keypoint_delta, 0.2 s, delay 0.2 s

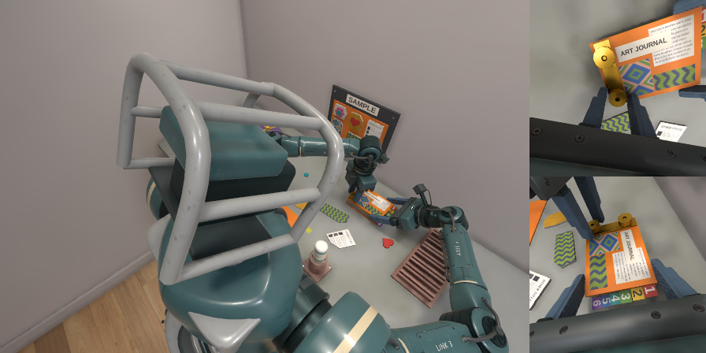R 369 738 517, -55 57 61, 75 1 66, 92. L 282 722 571, -1 100 -1, 20 0 -98, 30. Base. Camera 774, -3 73 68, 100 4 0

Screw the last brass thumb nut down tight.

R500501500504501503495500496 L500501501534500524465499474 B500500500
